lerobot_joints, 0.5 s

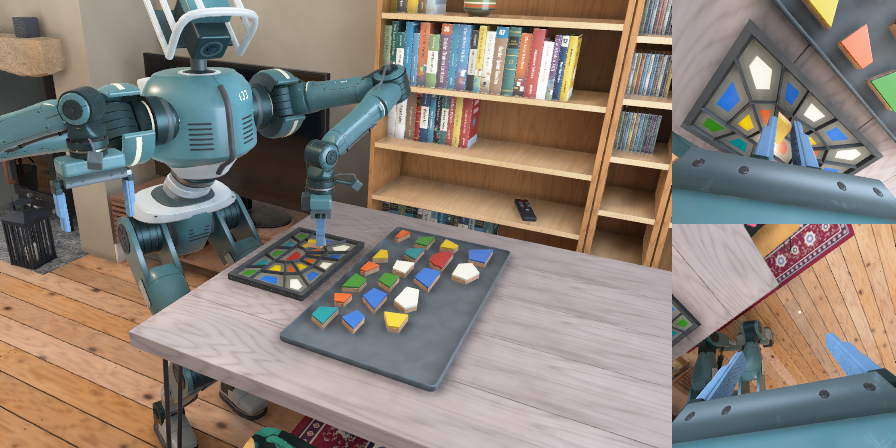R joints 122 96 -97 136 -74 109 -137, 260 -362 207, 0 0 -100, 0 -100 0, 110. L joints 107 33 -120 123 -89 65 135, 350 116 56, 0 0 -100, 76 -65 0, 20. Torso joints 261. Base. Camera 1280 -700 621, -67 63 -39, 67 74 2
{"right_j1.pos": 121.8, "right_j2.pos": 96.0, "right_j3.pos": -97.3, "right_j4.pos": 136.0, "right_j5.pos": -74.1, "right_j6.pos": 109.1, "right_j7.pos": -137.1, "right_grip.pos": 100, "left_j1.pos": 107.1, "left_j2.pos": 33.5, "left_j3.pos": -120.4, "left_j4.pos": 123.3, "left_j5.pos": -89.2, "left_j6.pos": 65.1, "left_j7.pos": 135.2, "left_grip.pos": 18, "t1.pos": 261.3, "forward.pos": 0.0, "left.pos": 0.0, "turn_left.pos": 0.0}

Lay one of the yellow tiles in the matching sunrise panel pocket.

{"right_j1.pos": 121.8, "right_j2.pos": 96.0, "right_j3.pos": -97.3, "right_j4.pos": 136.0, "right_j5.pos": -74.1, "right_j6.pos": 109.1, "right_j7.pos": -137.1, "right_grip.pos": 100, "left_j1.pos": 106.0, "left_j2.pos": 33.0, "left_j3.pos": -120.6, "left_j4.pos": 122.6, "left_j5.pos": -89.7, "left_j6.pos": 64.5, "left_j7.pos": 137.3, "left_grip.pos": 10, "t1.pos": 261.2, "forward.pos": -0.2, "left.pos": 0.2, "turn_left.pos": 0.0}
